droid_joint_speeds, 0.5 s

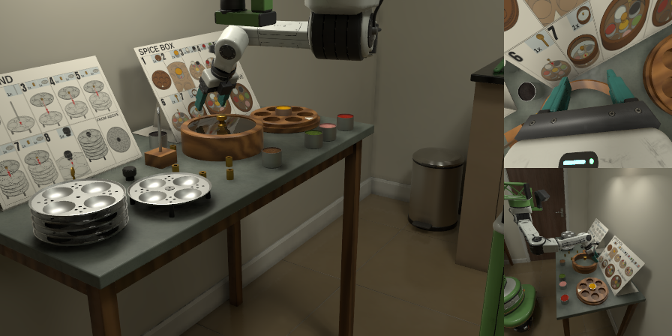R joints 75 79 -89 93 -124 64 43, 888 -266 106, 54 -20 -82, -35 -94 1, 68. Torso joints 424. Base. Camera -216 1054 546, 55 -76 -35, -81 -58 -2

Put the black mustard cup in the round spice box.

[-0.41, -0.03, 0.01, -0.06, -0.01, -0.01, -0.03, 0.28, 0.000, 0.000, 0.000, 0.000]
